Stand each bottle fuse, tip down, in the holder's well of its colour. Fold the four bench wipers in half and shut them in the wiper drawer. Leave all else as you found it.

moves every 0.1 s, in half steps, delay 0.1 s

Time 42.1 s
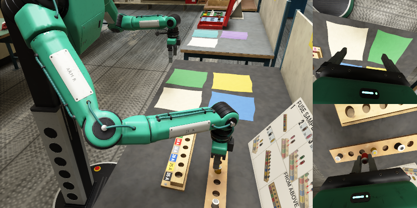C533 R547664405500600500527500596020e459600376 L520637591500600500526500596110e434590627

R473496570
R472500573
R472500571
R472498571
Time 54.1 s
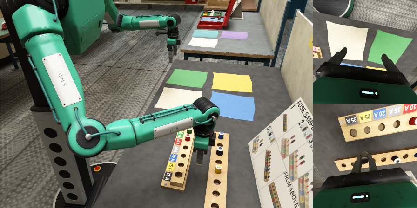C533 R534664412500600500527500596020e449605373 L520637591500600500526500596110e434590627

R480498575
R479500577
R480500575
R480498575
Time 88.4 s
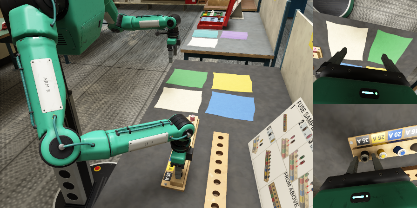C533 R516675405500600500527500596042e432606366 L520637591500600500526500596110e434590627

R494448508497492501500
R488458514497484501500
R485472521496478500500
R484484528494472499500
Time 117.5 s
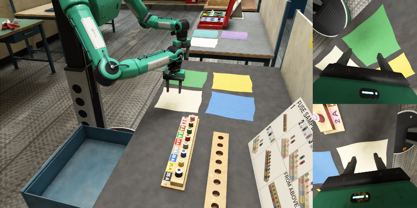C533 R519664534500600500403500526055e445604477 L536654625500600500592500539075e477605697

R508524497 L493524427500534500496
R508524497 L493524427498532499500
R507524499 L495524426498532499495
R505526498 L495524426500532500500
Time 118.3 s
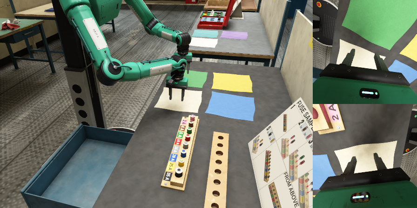C533 R522677533500600500403500525055e446606481 L535666593500600500600500491057e488610673

R497528501 L495532439500530500500
R497528501 L496546455500520500500
R498528499 L496556473500510500500
R499524502 L497562489
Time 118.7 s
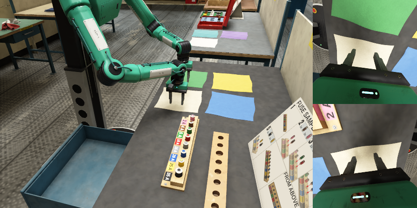C533 R522683533500600500403500525055e446607484 L535676583500600501597500475057e490611664

R497520501 L499558497
R499516502 L497548501
R499512502 L497532501
L497516501
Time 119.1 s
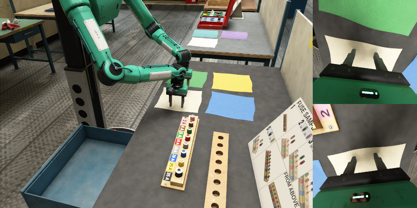C533 R522687533500600500403500525055e446608485 L535686582500600501597500475057e488613661

R498500499 L499504502
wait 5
L499498502
hold
hold
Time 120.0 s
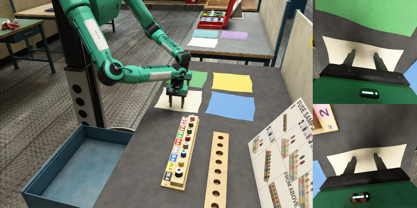C533 R522687533500600500403500525055e446608485 L535687583500600500597500475057e488613661

hold
R497500501
R497502501 L499502502
R497504501 L499504502
R499504502 L498506499
R499504502 L498504499
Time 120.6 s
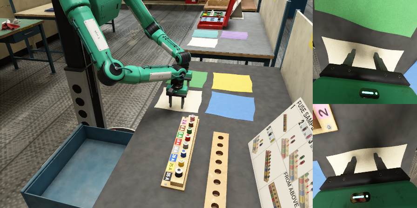C533 R522688533500600500403500525055e446608486 L535688583500600500597500475057e488613660

R498504499 L497504501
R498504499 L499504502
R498504499 L497504501
R497504501 L499504502
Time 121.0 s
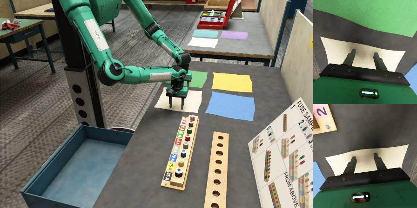C533 R522689533500600500403500525055e446609486 L535689583500600500597500475057e488613660

L499506502500500500497
hold
hold
R497506501500500500494 L499504502498500499494
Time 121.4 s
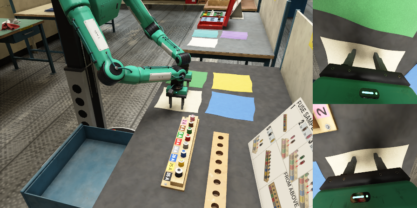C533 R522689533500600500403500525055e446609486 L535689583500600501597500475055e488613660

hold
R497504501
R498504499
R498504499500500500493 L499504502500500500493
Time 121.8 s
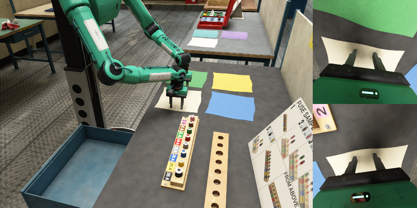C533 R522689533500600500403500525050e446609486 L535689583500600500597500475050e488613660

hold
hold
hold
R498504499500500500494 L499504502500500500494
hold
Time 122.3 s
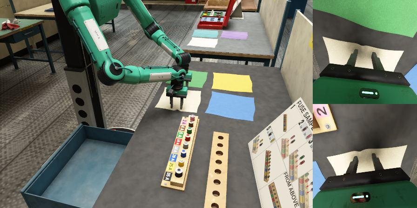C533 R522689533500600500403500525038e446609486 L535689583500600500597500475039e488613660

hold
hold
R497502501500500500494 L499504502500500500493
R497504501
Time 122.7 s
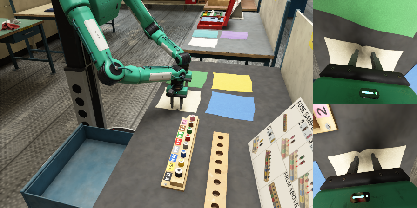C533 R522689533500600500403500525033e446609486 L535689583500600500597500475033e488613660

hold
hold
R498504499500500500493 L497504501500500500494
hold
hold
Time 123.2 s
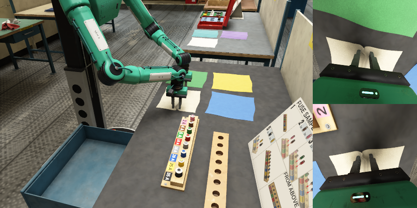C533 R522689533500600500403500525027e446609486 L535689583500600500597500475027e488613660

hold
R498504499500500500494 L497504501500500500494
hold
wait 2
R496504498500500500493 L499506502500500500493
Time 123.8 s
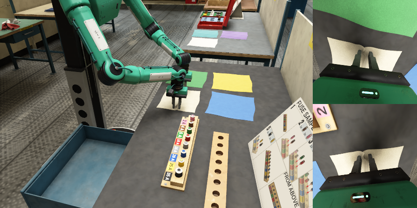C533 R522689533500600500403500525022e446609486 L535689583500600500597500475022e488613660

hold
L497504501
R498504499
R498506499500502500495 L499504502500500500493
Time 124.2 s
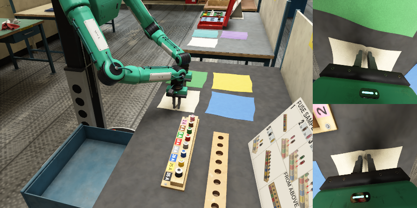C533 R522689533500600500403500524015e446609486 L535689582500600500597500475016e488613660

hold
R496504498
hold
R496504498500500500496 L499504502498500499497
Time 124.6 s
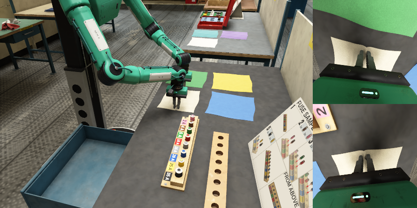C533 R522689533500600500403500525011e446609486 L535689582500600500597500475010e488613660

hold
L498504504500500500500
R498506499
L499506502
R496504498
hold
L499504502
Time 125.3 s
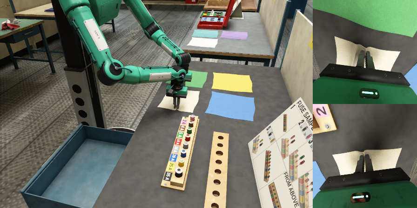C533 R522689533500600500403500525006e446609486 L535689582500600500597500475006e488613660

hold
R498506499
hold
R498504499
hold
hold
hold
hold
hold
hold
L499506502
hold
L499504502
R498506499
hold
R498504499
hold
hold
hold
hold
hold
L499506502
hold
L499504502
R498506499
hold
R498504499
hold
hold
hold
hold
L499506502
hold
L499504502
hold
R498506499
hold
R498504499
hold
hold
L499506502
hold
L499504502
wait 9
R498498499 L499498502
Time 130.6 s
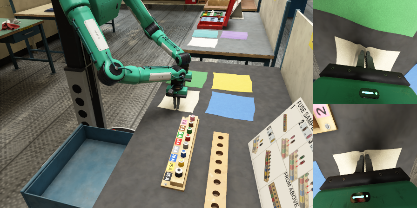C533 R522689533500600500403500525006e446609486 L535689582500600500597500475006e488613660

R496490498 L498490504
R496480498500500500495 L498480504500500500495
R498472499 L496472503
R497468501 L497468501
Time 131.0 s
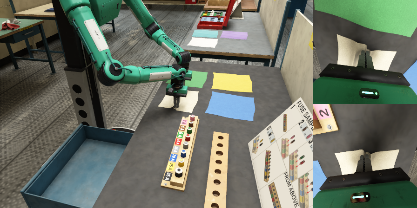C533 R522686533500600500403500525002e445608485 L535686583500600500597500475002e488613661

R497466501499500497500 L497466501499500497500
R497466501498500495500 L498464499498500495500
R498466499496500494500 L497466501499500493500
R498466499497500492500 L499466502499500493500
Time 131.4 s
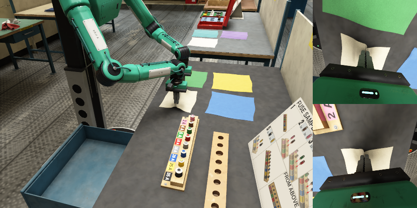C533 R522679533503600499403503525002e444607482 L535679583503600499597497475002e489612664

R499464502497500492500 L497466501497500492500
R497466501497500492500 L497466501497500492500
R497466501497500492500 L496466503497500492500
R497466501497500492500 L499466502497500492500
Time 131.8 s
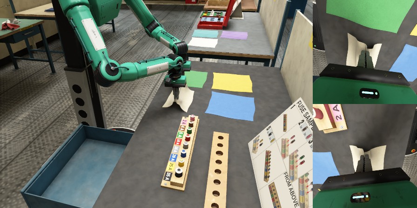C533 R522671533509600498404510525002e443606479 L535672583509600497596490475002e489611668

R497466501497500492500 L497466501497498492500
R498466499497500492500 L497466501497498492500
R498466499497500492500 L497466501498500490500
R497466501497500492500 L497466501497500492500
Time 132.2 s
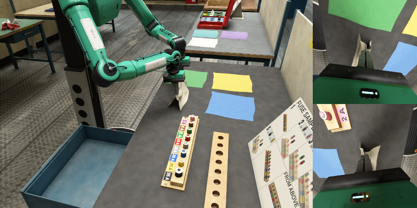C533 R522664533515599496404516525002e442605476 L534664583516599496596484476002e489611670

R497466501497500492500 L497466501499500493500
R497466501497500492500 L499466502499500493500
R498466499497500492500 L499466502497500492500
R497468501499500493500 L497468501497500492500
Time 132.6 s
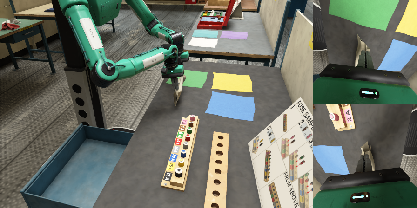C533 R522657533521598494405522524002e441604474 L534657583521598494595478476002e489610672

R497472501498500495500 L497472501499500493500
R497480501498500495500 L497478501498500495500
R497484501 L499484502
L499490502499500497500
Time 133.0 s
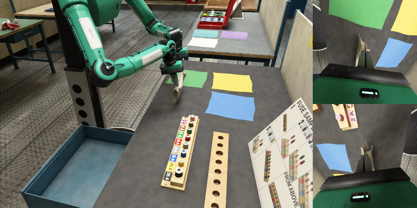C533 R522653533525597494406525524002e441603473 L534653583524597493594475476002e489609674

R498496499498500499500
hold
hold
hold
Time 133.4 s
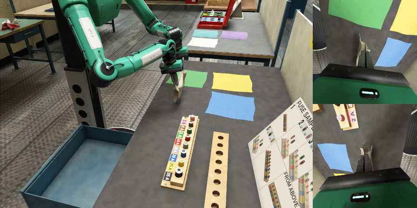C533 R522652533525597493406526524002e441603472 L534652583525597493594474476002e489609674

hold
hold
hold
hold
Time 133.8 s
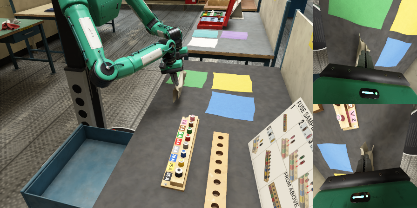C533 R522652533525597493406526524002e441603473 L534652583525597493594474476002e489609674

hold
hold
hold
hold
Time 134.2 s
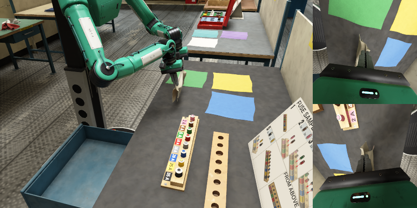C533 R522652533525597493406526524002e441603473 L534652583525597493594474476002e489609674

hold
B499497500
B497491500
L496498498 B494483500
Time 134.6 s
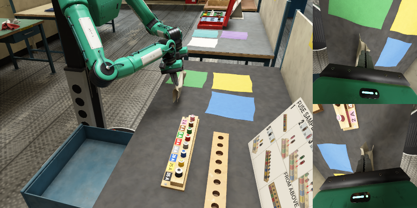C533 R521652532525597493406526524002e440603471 L534653582525597493594474476002e488609672

B491475499
B488468499
B486462499
B484456499
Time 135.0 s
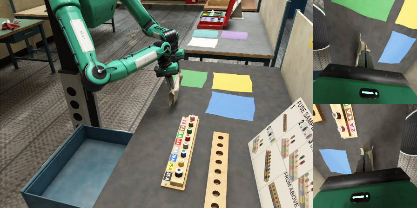C533 R512652520525597493406526524002e431603460 L525652570525597493593474476002e480609661

B483451499
B481446499
B479442499
B478438499
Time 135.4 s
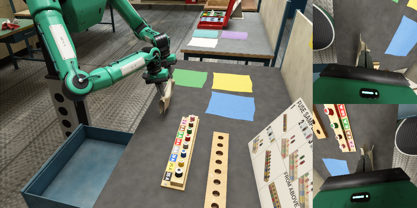C533 R498652501525597493406526524002e417603440 L511653550525597493593474476002e467609641

B477435499
B476433498
B475432498
B476431499
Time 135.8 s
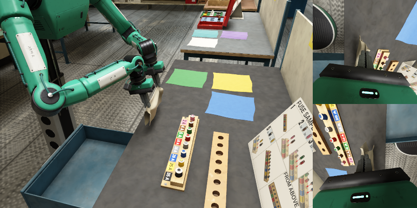C533 R480652475525597493407526525002e399603415 L493652525525597493593474475002e449609616

B476432499
B476434498
B477436498
B478438499
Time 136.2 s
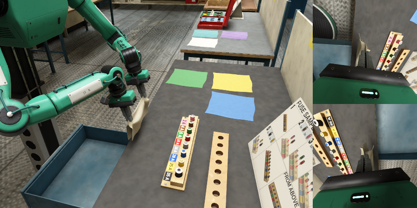C533 R462652450525597493407526525002e380603391 L475652499525597493593474475002e432609591

B479442499
B481447499
B483452499
B485457499
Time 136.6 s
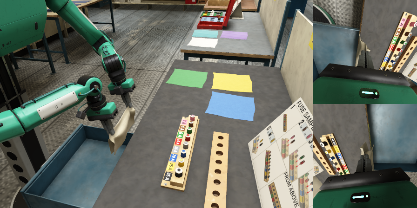C533 R447652429525597493407526526002e365603370 L460652479525597493593474474002e417609571

B487463499
B489470499
B491477500
B494484500
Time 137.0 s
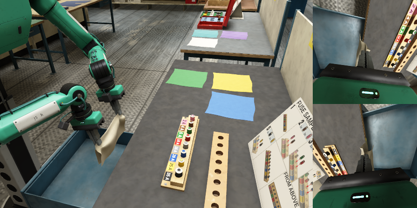C533 R438652417525597493407526526002e356603359 L452652467525597493593474474002e409609559

B497491500
hold
hold
hold
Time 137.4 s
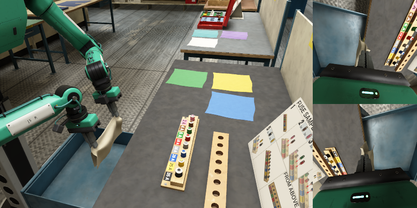C533 R437652416525597493407526526002e355603357 L451652465525597493593474474002e408609557

hold
hold
hold
hold
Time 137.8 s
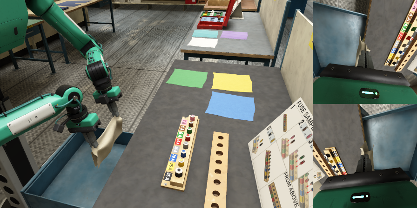C533 R437652416525597493407526526002e355603357 L451652465525597493593474474002e408609557

hold
hold
hold
hold
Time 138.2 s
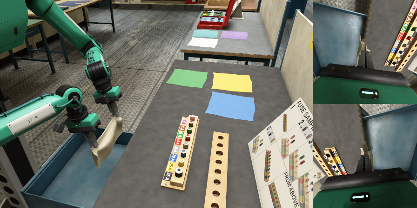C533 R437652416525597493407526526002e355603357 L451652465525597493593474474002e408609557

hold
hold
hold
hold
hold
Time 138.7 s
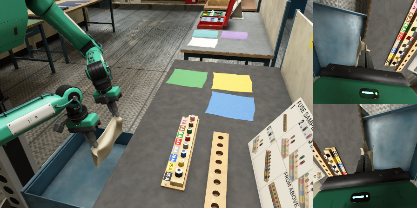C533 R437652416525597493407526526002e355603357 L451652465525597493593474474002e408609557

R497508501 L497508501
R497520501 L497520501
R497532501 L498532499
R498538499 L496538498
R496548498 L496548498
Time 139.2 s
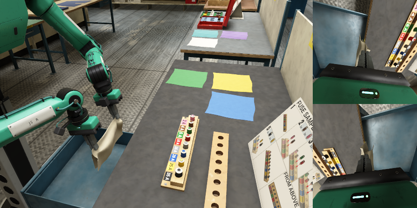C533 R437658416524597493407526526002e354604358 L451658465525597493593474474002e406610557

R496554498 L496554498
R496558500 L498558499
R497558501 L497558501
R497558501 L496558500
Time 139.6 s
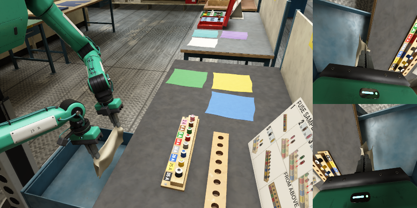C533 R437670416524597493407525526002e352607361 L451670465525597493593474474002e403612555

R496558498 L496558498
R496558498 L496558498
R496556498 L496558498
R498556499 L496558498
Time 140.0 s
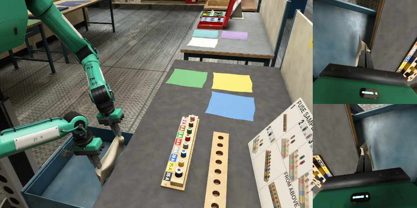C533 R436683415524597493407526526002e351610364 L450683464525597493593474474002e401615553

R496556500 L496556498
R496550500 L496548498
R496540500501500498500 L496540498
R496532500 L496532500
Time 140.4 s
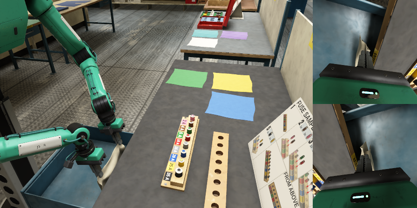C533 R436694415525597493407526526002e350612368 L450695464525597493593474474002e398616549

R492528503 L492526503
R488524505 L487522504
R484520505 L484520505
R479514505 L481516506
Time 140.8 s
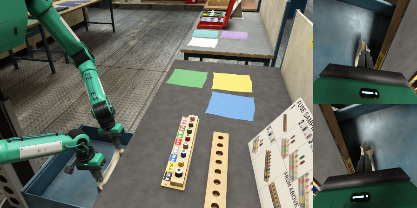C533 R434701415525597493407526526002e349613370 L448701464525597493593474474002e397617548

R477510506499500497500 L477512506499500497500
R476510508498500495500 L474508507
R475508510 L474508507500500496500
R476508508499500497500 L476508508
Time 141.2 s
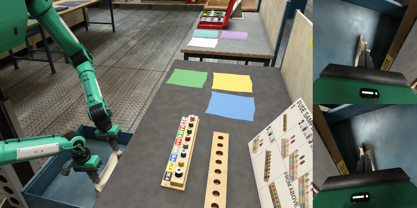C533 R429704417527596493407528526002e345615370 L443703466526596493593473475002e393619550

R474508507499500497500 L476508508497500496500
R474510507500500496500 L476508508497500496500
R476510508498500495500 L474510507498500495500
R477510506 L477510506
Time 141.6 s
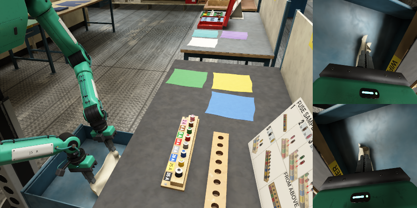C533 R425706418529595492408530526002e341616370 L438706467529595492592470475002e389620552

R477512506497500496500 L478512507500500496500
R479514505498500495500 L478516507498500495500
R479516505498500495500 L479516505498500495500
R479518505498500495500 L479516505498500495500
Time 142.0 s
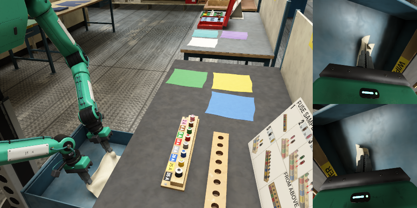C533 R420709419532594491409533525002e337617371 L434709468532594491591466475002e386621553

R481518506498500495500 L479516505498500495500
R481516506498500495500 L481518506498500495500
R479516505498500495500 L481516506498500495500
R481516506498500495500 L479516505498500495500
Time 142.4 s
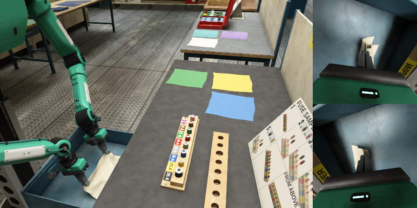C533 R416713420536593490410537525002e333619373 L430713469536593490590463475002e382622554

R479516505498500495500 L479516505498500495500
R478516507498500495500 L479518505498500495500
R479516505500500496500 L478516507498500495500
R478516507500500496500 L478514507
